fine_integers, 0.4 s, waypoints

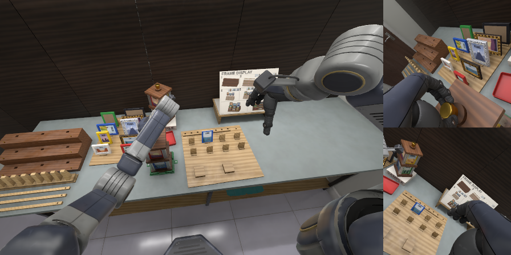R 401 -241 567, 0 0 -100, 100 0 0, 96, tips 15 -12 123, 21 106 124, 4 106 125, -13 107 122, -28 104 102. L 590 123 307, 1 -1 -100, -39 -92 0, 20, tips 17 -32 123, 24 -66 124, 7 -69 125, -10 -42 56, -22 -42 51. Base. Head -7 48. Camera 114 -12 870, 66 -8 -75, -12 -99 0
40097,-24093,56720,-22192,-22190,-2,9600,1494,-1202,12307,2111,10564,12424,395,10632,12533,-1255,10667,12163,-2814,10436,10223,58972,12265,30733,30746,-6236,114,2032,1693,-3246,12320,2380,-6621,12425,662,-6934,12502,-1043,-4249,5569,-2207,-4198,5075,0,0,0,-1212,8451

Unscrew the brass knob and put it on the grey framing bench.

39962,-24021,56775,-22187,-22190,-15,9600,1492,-1200,12307,2112,10562,12425,393,10631,12533,-1256,10666,12164,-2815,10434,10224,58702,12361,30843,31261,-3505,100,516,1800,-6242,10922,2165,-5276,12012,532,-5114,11706,-1073,-4275,5543,-2167,-4204,5059,-22,-8,-2,-1212,8451
